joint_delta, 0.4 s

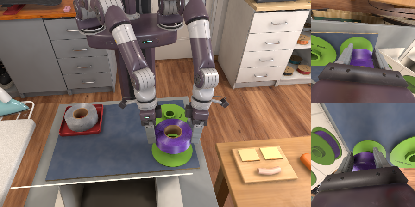R joints -25 62 17 52 -1 36 -59, 594 58 99, 22 9 -97, -97 10 -21, 59. L joints 6 52 27 56 15 35 -113, 610 210 100, 20 -13 -97, 97 -9 21, 59. Torso joints 747. Base. Camera 1146 38 755, -74 5 -67, 8 100 -2

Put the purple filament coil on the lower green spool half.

R498510501493512487489499 L499510502494519498487499 B500500500
